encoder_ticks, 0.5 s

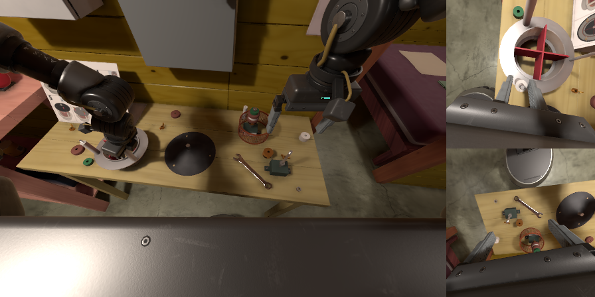R joints 130 30 -91 137 -75 37 -157, 348 -171 344, 0 0 -100, 0 100 0, 110. L joints 116 29 -141 134 -72 -12 81, 407 375 131, 11 41 -91, 97 -25 0, 32. Torso joints 698. Base. Camera 119 0 619, 53 0 -85, 0 -100 0
3528,2384,1011,3612,1197,2468,258,110,3368,2382,440,3575,1228,1912,2974,32,698,0,0,2048

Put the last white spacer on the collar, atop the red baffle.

3539,2378,834,3524,1253,2386,518,54,3466,2375,469,3608,1208,2003,2949,50,699,0,0,2048
